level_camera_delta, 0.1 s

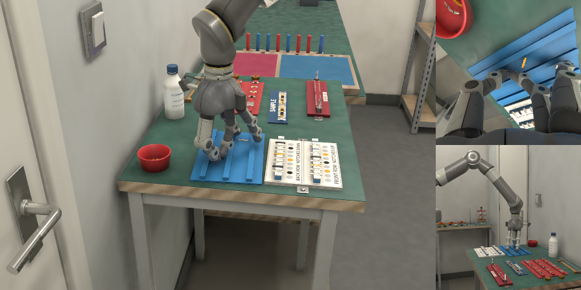R -1 504 875, 0 100 0, 63 0 78, 1, tips 0 -14 176, 30 107 171, 0 10 178, -30 108 170. Base. Camera 536, 0 49 87, 100 1 0

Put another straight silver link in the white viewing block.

R501488501500501500499t500504498i500504497m500493497r500494503 B500500500
